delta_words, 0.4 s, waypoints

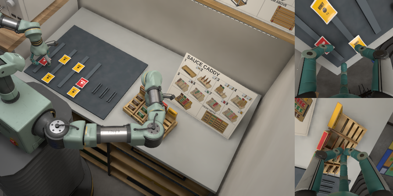R 169 1437 863, 19 98 -8, -65 7 -76, 0, tips 0 -11 146, 5 3 146, -6 3 146. L -445 1479 1167, 8 100 -3, 73 -8 -68, 62, tips 0 39 147, 33 -19 147, -34 -19 147. Base. Camera 1575, 7 84 54, 100 -9 0

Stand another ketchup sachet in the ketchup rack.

R right 0t500512494i485491490m514492490 L left 42 down 25 away 71 tipaway 3 ccw 11 tipleft 8 open 1t500500500i500500500m501500500 B500500500
